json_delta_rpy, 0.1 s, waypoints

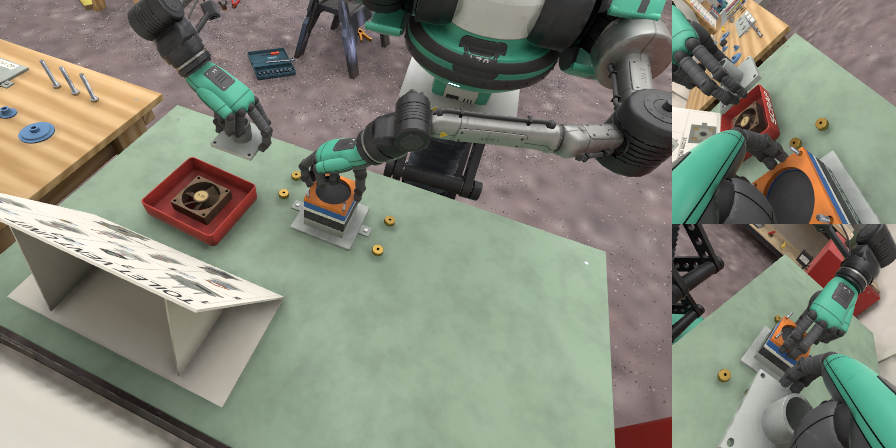R 408 -386 966, 1 0 -100, 9 100 0, 79, tips 16 -2 125, 24 92 125, 7 93 125, -10 43 56, -22 42 51. L 422 -196 912, 3 -2 -100, 8 100 -2, 79, tips 14 0 125, 23 -94 126, 6 -94 125, -10 -43 56, -22 -42 51. Camera 878 -85 1421, -59 -13 -80, -30 95 7

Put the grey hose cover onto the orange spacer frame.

{"right": {"position": {"x": -0.4, "y": -0.4, "z": 0.5}, "grip": 0.68, "thumb": {"thumb_x": 1.5, "thumb_y": 18.3, "thumb_z": 1.9}, "index": {"index_x": -0.9, "index_y": -11.2, "index_z": 0.1}, "middle": {"middle_x": 0.0, "middle_y": -7.6, "middle_z": -0.3}, "ring": {"ring_x": -0.1, "ring_y": 0.3, "ring_z": -0.1}, "little": {"little_x": 0.9, "little_y": -1.4, "little_z": 1.3}}, "left": {"position": {"x": 0.0, "y": 0.0, "z": -0.1}, "rotation": {"roll": -0.2, "pitch": 0.0, "yaw": 0.0}, "grip": 0.66, "thumb": {"thumb_x": -0.2, "thumb_y": -6.0, "thumb_z": 0.0}, "index": {"index_x": 0.0, "index_y": 3.0, "index_z": 0.0}, "middle": {"middle_x": 0.0, "middle_y": 2.0, "middle_z": 0.0}, "ring": {"ring_x": -0.3, "ring_y": 0.7, "ring_z": 0.2}, "little": {"little_x": 0.7, "little_y": 0.8, "little_z": -0.3}}}
